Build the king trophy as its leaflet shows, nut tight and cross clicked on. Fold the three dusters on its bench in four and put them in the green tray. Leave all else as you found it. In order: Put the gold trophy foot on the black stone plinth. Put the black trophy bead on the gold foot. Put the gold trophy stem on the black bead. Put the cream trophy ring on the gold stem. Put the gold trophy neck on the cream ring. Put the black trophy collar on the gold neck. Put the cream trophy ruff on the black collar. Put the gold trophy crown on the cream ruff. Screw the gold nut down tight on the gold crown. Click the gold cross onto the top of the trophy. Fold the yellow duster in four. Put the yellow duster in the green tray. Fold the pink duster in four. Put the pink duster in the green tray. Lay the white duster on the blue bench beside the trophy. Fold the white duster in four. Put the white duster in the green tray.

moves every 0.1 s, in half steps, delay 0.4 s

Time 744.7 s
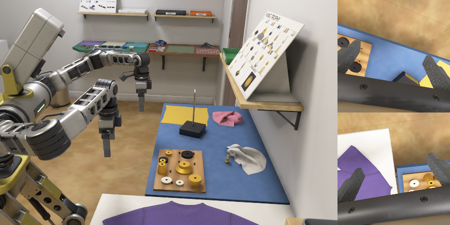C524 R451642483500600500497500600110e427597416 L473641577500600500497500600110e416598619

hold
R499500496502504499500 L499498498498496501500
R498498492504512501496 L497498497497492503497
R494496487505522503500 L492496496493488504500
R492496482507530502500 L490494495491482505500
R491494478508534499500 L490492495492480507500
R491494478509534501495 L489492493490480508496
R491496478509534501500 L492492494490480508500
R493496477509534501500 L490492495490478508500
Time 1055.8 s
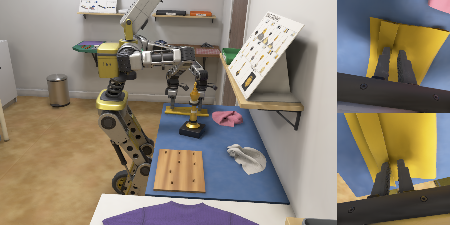C524 R513688681500600500486500401015e525587627 L554688676500600500486500401015e522616739

hold
hold
hold
L500502500
R500502500
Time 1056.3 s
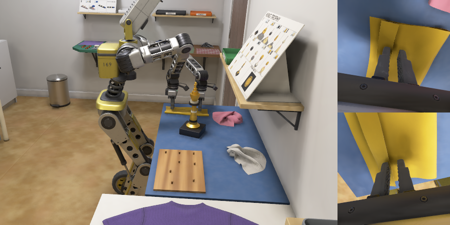C524 R513688681500600500486500401015e522579635 L554688676500600500486500401015e522616739

L500504500
R500504500 L499506498
hold
L500504500
L501504502
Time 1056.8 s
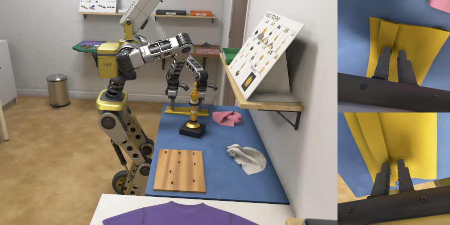C524 R513688681500600500486500401015e522579635 L554689676500600500486500401015e522616739

R500502500500500500505 L500504500500500500505
R501502502 L501504502
R501502504500500500505 L499506504500500500505
R500502506 L501506508
R501502508500500500505 L501506508500500500506
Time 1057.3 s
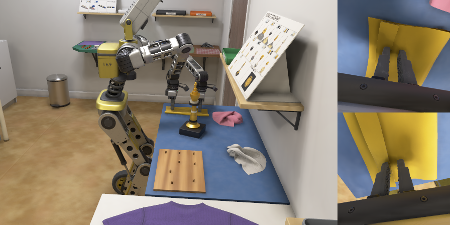C524 R513689681500600500486500401020e522579635 L554690676500600500486500401020e522617739

R502502508 L501506508
R502502506500500500506 L501504508500500500505
R502502506 L501504508
R500500506500500500505 L501502508501500502506
R500500506 L501500508
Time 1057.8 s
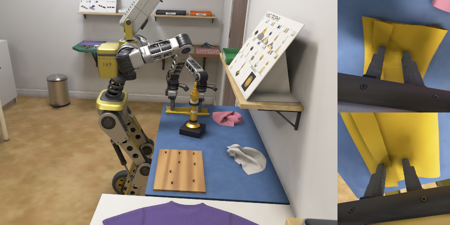C524 R513689683500600500486500401036e522580636 L554690678500600500486500401035e522617740

R502502506500500500506 L502502508500500500506
R502502506 L502502506
R502502506500500500505 L500504506500500500505
R500500506 L501502508
R500498506500500500505 L501500508500500500506
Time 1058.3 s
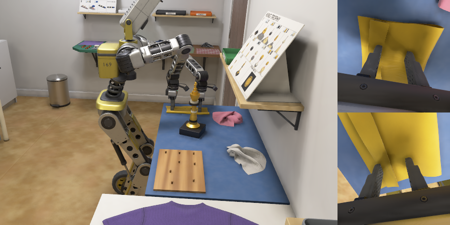C524 R513690685500600500486500401047e522581637 L555690679500600500486500401047e522617741

R502498506 L502498508
R502500506500500500506 L502500506500500500505
R502502506 L499502504
R502502506500500500505 L499504504500500500506
R500502506 L500504506
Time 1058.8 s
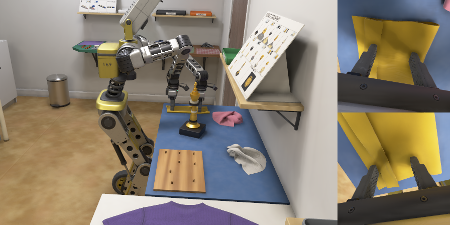C524 R513690686500600500486500401063e522582638 L555690681500600500486500401062e522617743

R500504506 L501504508
hold
R501502502
hold
hold
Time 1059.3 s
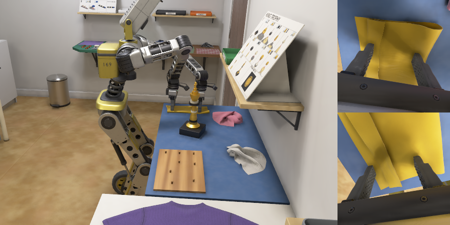C524 R514690688500600500486500401068e522583639 L555690683500600500486500401068e522617744

R501492502 L501494502
R500480500502500499496e503492482 L501484502500500500497
R502468493500498500497e503486472 L501474497
R501464485500496500492e500478473 L501468491500498500493
R503476472500494500500 L502472480500494500500
R504490461500492500483 L503482470500490500493
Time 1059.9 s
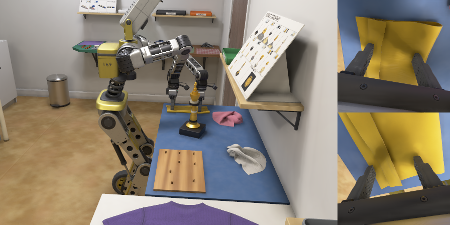C524 R514688688500600500486500401064e522582638 L555688683500600500486500401065e522616745

R506496454500490500500 L503492465500488500500
R506500454500490500491 L503498465500488500493
R505504456500490500500 L502508468500490500500
R503508459500490500500e504508461 L503516470500492500493
R503518472e509528463 L502522480500494500500
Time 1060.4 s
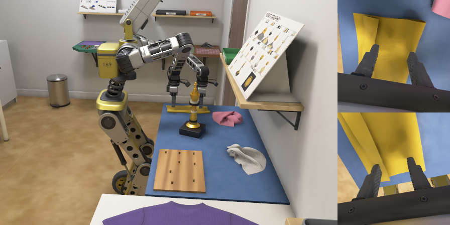C524 R515682680500600500493500400046e522577629 L556683677500600500493500400051e523613740

R502528487e513542475 L500526494
R501528496498498501500e511540488 L500522500
R500520500e506528494 L500516500
R500510500500500500500e503514495 L500510500
R500504500
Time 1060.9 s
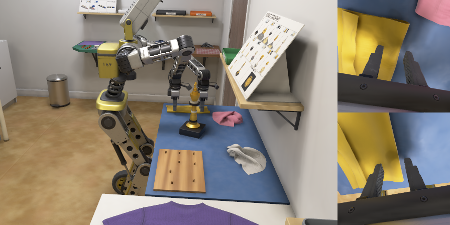C524 R516686671500600500499500400037e524582619 L556687671500600500500500400037e523616733

hold
hold
R500502500e501508497 L500502500
R500506500e503512495 L500504500
Re502512493 L500504500
hold
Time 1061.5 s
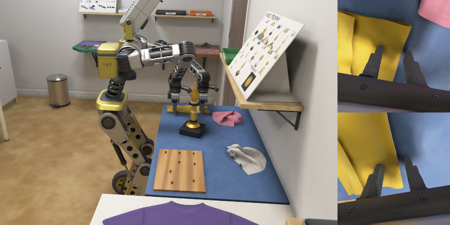C524 R516689671500600500500500400037e525586618 L556689671500600500499500400037e523617733

hold
hold
L500502500
R500502500 L500504500
R500504500 L500506500
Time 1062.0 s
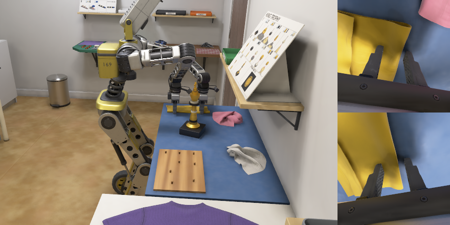C524 R516690671500600500500500400037e525588617 L556690671500600500499500400037e522618733

L500508500
R500504500 L500510500
hold
R500504500500500500495 L500510500498500501495
L500508500
hold
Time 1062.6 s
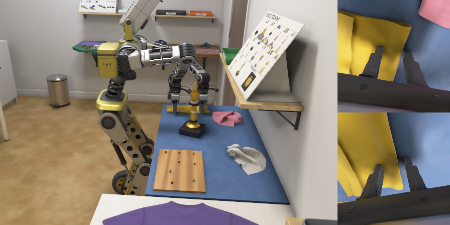C524 R516690671500600500500500400037e525588617 L556690671500600500500500400037e522618732

hold
R499506498498500501496 L500508500500500500495
hold
R501504497 L499506498
L499506498498500501500
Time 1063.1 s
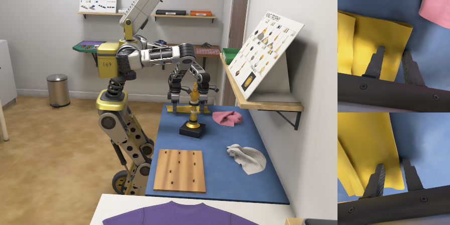C524 R516690671500600501500501400032e525588617 L556690671500600500500500400032e522618732

R499504498500500500496 L500506500498500501496
hold
hold
hold
R501506497498500501495 L498508501498500501495
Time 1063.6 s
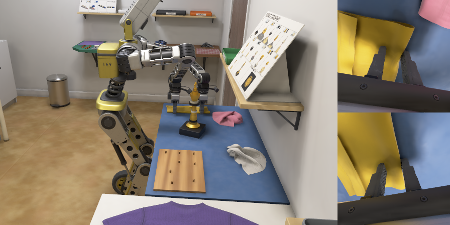C524 R516690671500600501500501400024e525588617 L556690671500600500500500400024e522618732

hold
L499506498
R499504498
R499504498498500501495 L499508498500500500496
hold
L497506499
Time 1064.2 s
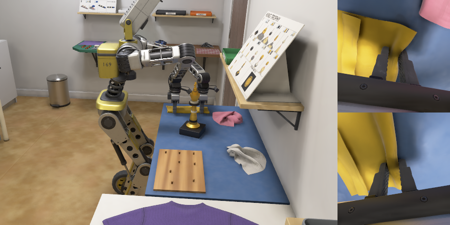C524 R516690671500600501500501400020e525588617 L556690671500600500500500400019e522618733

R501506497
R499506498500500500495 L500506500498500501496
hold
L500508500
R499504498
R499506498498500501497 L500508500501500502497
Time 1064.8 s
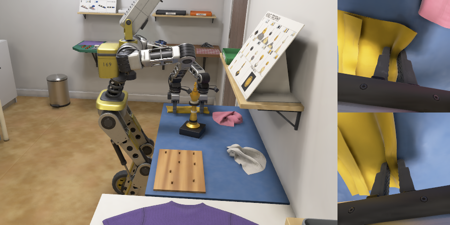C524 R516690671500600500500500400012e525588617 L556690671501600500500500400012e522618733

L500508500501500502497
L500506500500500500500
hold
R499504498501502502497 L500506500500500500497
L500508500
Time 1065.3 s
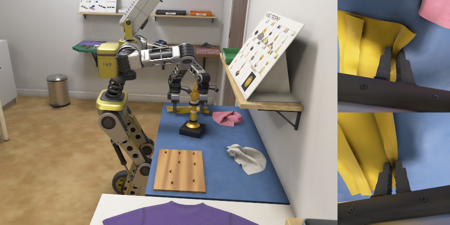C524 R516690671501600500500500400008e525588617 L556690671500600500500500400011e522618732

R499506498498500501505 L500508500498500501497
hold
R501506497500500500495 L500506500500500500497
L500506500500500500497
L500508500500500500497
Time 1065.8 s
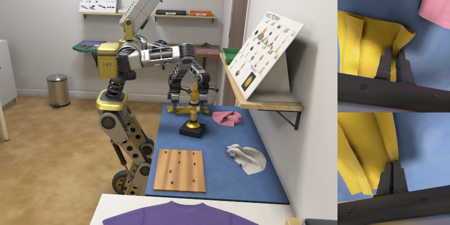C524 R516690671500600500499500400004e525588617 L556690671500600500500500400010e522618732

hold
L500508500500500500497
L500506500498500501497
L500506500498500501497
L500506500500500500497
hold
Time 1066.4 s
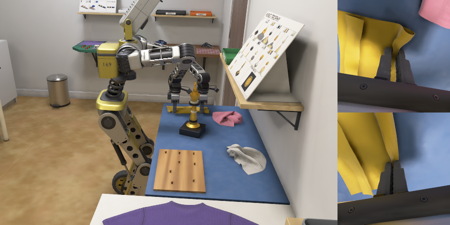C524 R516690671500600501500501400002e525588617 L556690671500600500500500400010e522618732

L500506500500500500497
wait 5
R501494502 L499496503
R499482504 L499484504
R499468509 L500468506500500500495
R499460509 L499458509
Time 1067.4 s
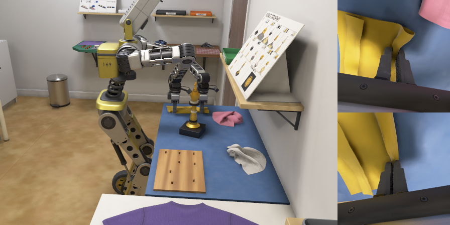C524 R516690671500600501500501400002e525588617 L556690671500600500500500400010e522618732

R500456513 L498458513
R499458515 L499458517
R498460520 L498458520
R497462522 L497460522
R496464527 L497466528
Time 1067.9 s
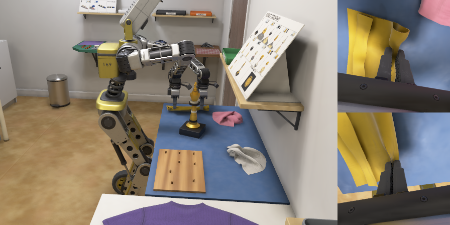C524 R516680674500600500499500400002e524583616 L556681674501600500500500400009e523613736

R495468531 L495468531
R496476533 L495476531
R497484530 L497484530
R497490524 L498490526
R498494520 L497494518
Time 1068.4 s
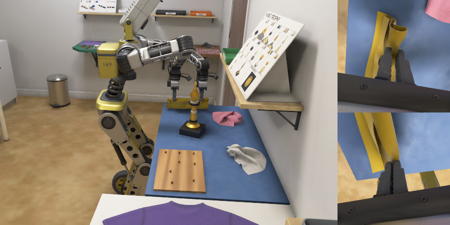C524 R514670681500600500499500400002e523578619 L555671681501600500500500400009e523608745

R499496511 L499498509
hold
hold
hold
R499508490 L499506490
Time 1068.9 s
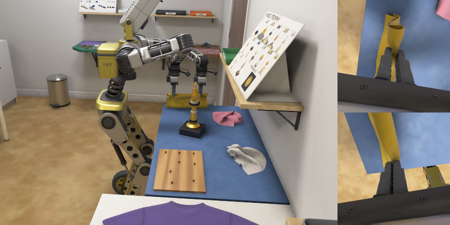C524 R514668686500600500499500400002e523577624 L554669686500600500500500400009e522606750

R499514477e499496490 L499512477
R499520465 L499520465
R499524458 L499526458
R496530455 L498530456
R498532456 L499530458
R498530463 L498530463
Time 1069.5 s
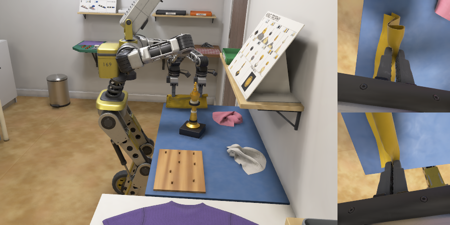C524 R514670683500600500499500400002e523577621 L554670683500600500500500400009e523608746

R498526469 L498526467
R499520477 L498522475
R499516484 L499516484
R501508489 L499508492
R501502496
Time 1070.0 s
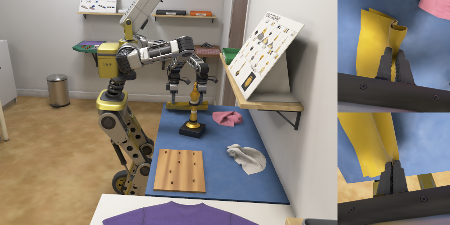C524 R513678671500600500499500400002e523580614 L554678672500600500500500400009e523612735

hold
hold
R501514485 L501514485
R501528470 L502528468
R501534464e502528468 L502534461
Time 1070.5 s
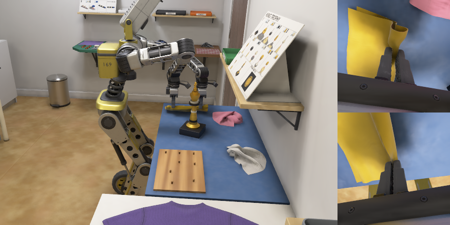C524 R513681668500600500499500400002e523581612 L554681669500600500500500400009e523613733

R501532464500500500520e500538462 L502530466500500500513
R500520473e498534463 L500520475
R501506483500500500534e497518472 L501508483500500500527
R501500485e496508474 L501498485
R501496483498500501511e495510470 L501496483500500500511
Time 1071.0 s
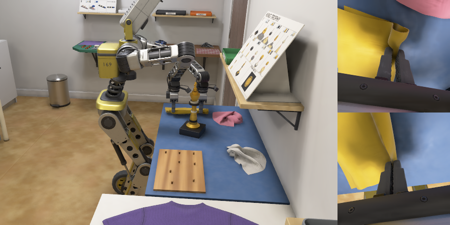C524 R513688660500600500499500400022e524586606 L554688661500600500500500400022e522617724

R501488483e492510469 L500488481
R499478485e489508468 L499478485
R500464494e489492474 L499462492
R499452498 L500452500
R499446504 L500446506
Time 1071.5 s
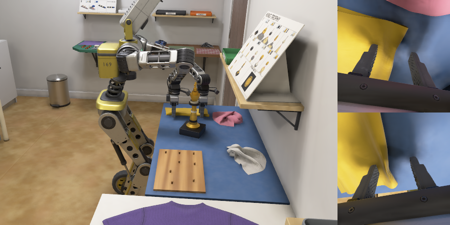C524 R514687656500600500499500400056e522590598 L554687657500600500500500400055e521617719

R501446510 L499446511
R502454512 L501454510
R499464511500500500500 L501464510
R500480506 L500480506
hold
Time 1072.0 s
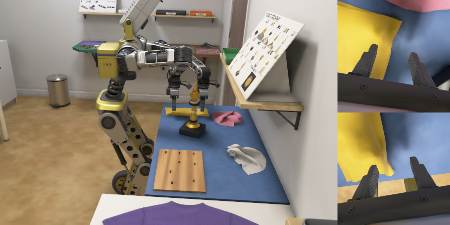C524 R514673657500600500499500400056e519585593 L554673657500600500500500400055e523611721

L500500500
hold
L499500504500500500497
L500498521500500500497
L501496542
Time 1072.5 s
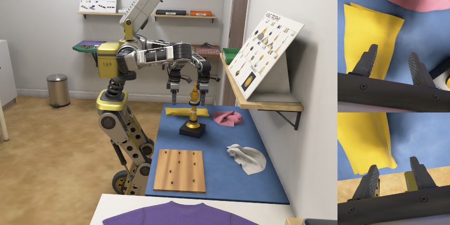C524 R514669658500600500499500400056e519582594 L554670658500600500500500400055e524608723

L503492566
R500500500500498500500 L504490583498500501494
R503502503500492500500 L504490589
R508504506500484500497 L502490590500500500497
R511504509500474500500 L500490590
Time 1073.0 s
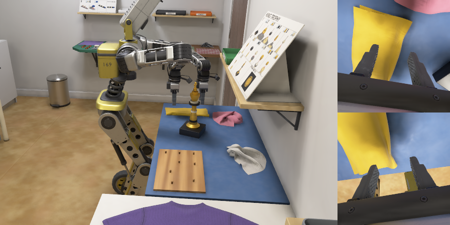C524 R514669658500600500499500400056e519582594 L554669667500600500500500400052e524607732

R514506510500468500500 L496490590500500500497
R516506512500466500500e505498515 L493492588
R516506512500466500500 L491494589503500501496
R516506512500466500500 L489494590
R516506512500466500497 L487494588
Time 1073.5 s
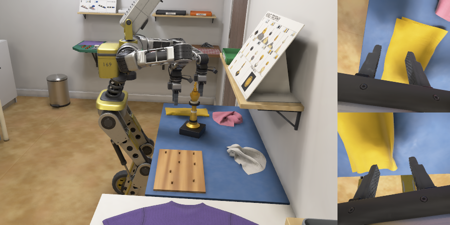C524 R516670659500600500518500402053e520583595 L554666692501600499500499400040e520606756

R516506512502466499500 L488494580
R516506510502466499500 L491496568500500500497
R518506509500466500500 L492496553
R516506512500466500497 L494498540
R516506512500466500500 L497500522501500502500
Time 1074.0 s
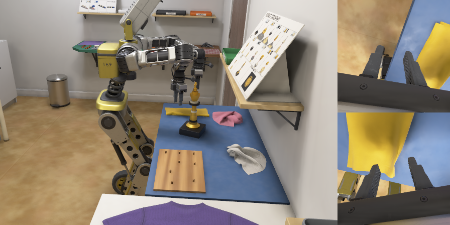C524 R521672663500600500549500413050e521584598 L552664715500600500500500400036e511604775

R516506512499466498500
R516506512500466500500 L500500500
R516506512500466500500
R516506512502466499500
R516506512502464499496
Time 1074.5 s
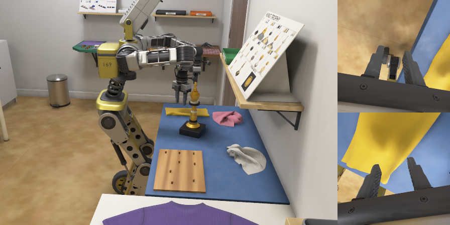C524 R525674666500600500574500433047e522586601 L550664724500600500500500400033e506604781

R516506512500466500500e504502511
R516508512500466500500e504500518
R516506512500466500500e504506511
R516506510500466500500e504508511
R514506510500470500500e503508510
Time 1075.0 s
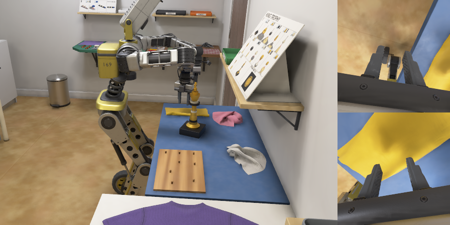C524 R530675669500600500592500461043e524589604 L550664724500600500500500400033e506604781

R513504508500474500497
R511502507500480500497
R508504504500484500500
hold
hold
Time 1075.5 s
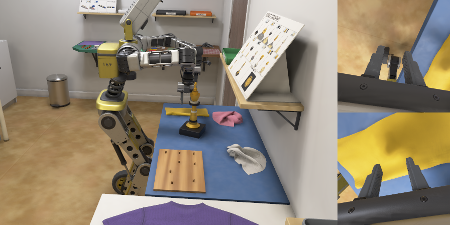C524 R534677672500600500600500492040e524591607 L550664724500600500500500400033e506604781

hold
Re499488504
Re499472515
Re497458522
R501498502e495458525
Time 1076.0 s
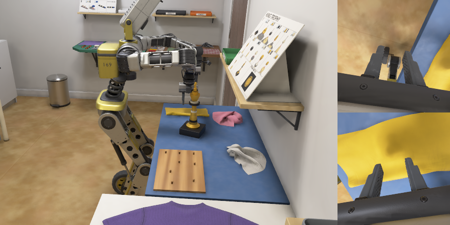C524 R535677672500600500600500497040e525591608 L550664724500600500500500400033e506604781

Re497476516
hold
hold
R500506500
R500512500
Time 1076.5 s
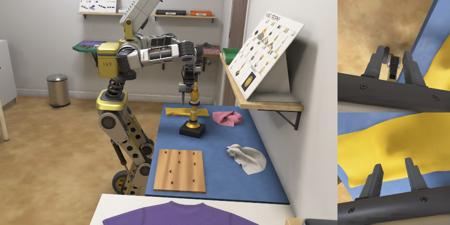C524 R535677672500600500600500497040e524583613 L550664724500600500500500400033e506604781

R500518500
R500522500
R500524500
R500524500
R500524500
R500524500
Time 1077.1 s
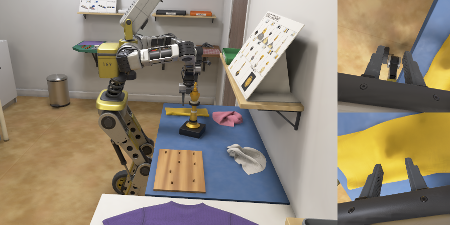C524 R535681672499600500600501497040e524585614 L550664724500600500500500400033e506604781

R500520500
R500518500
R500514500
R500510500
hold
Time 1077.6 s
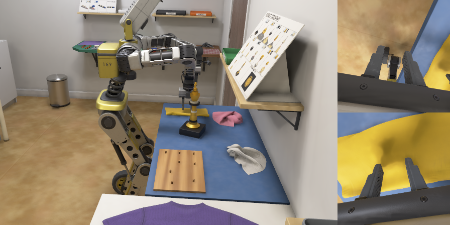C524 R535687672499600500600500497040e525589615 L550664724500600500500500400033e506604781

hold
hold
R500502500
R500504500
R500506500
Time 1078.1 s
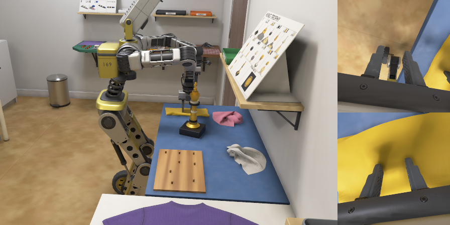C524 R535690672500600500600500497040e526591616 L550664724500600500500500400033e506604781

R499506498
R499508498
R499508498500500500500
R499506498500500500496
hold
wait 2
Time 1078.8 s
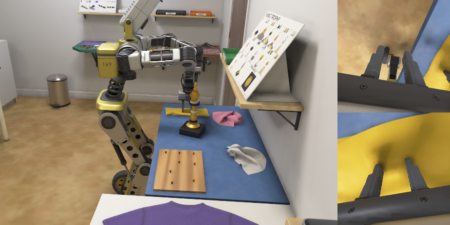C524 R535690672500600500600500497038e526591616 L550664724500600500500500400033e506604781

R500506500500500500495
hold
hold
hold
R499504498500500500496
hold
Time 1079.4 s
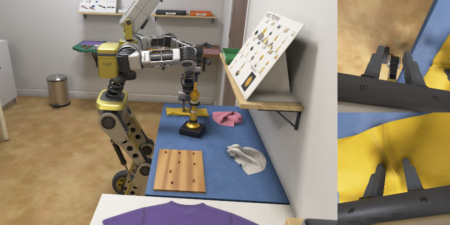C524 R535690672500600500600500497031e526591616 L550664724500600500500500400033e506604781

R499506498
hold
R499506498500500500496
hold
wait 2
R499506498499500503495
